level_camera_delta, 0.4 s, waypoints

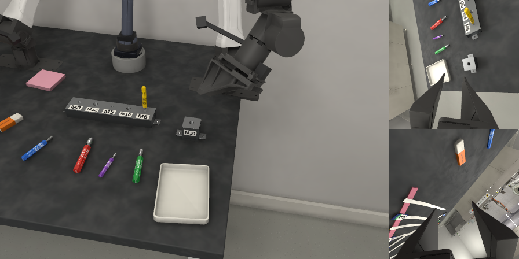R -522 478 717, -9 66 -75, 66 -53 -54, 75. L 42 445 636, -49 81 -33, 48 57 67, 40. Camera 585, 3 66 75, 100 -4 0

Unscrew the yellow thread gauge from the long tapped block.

L460495515475581471500
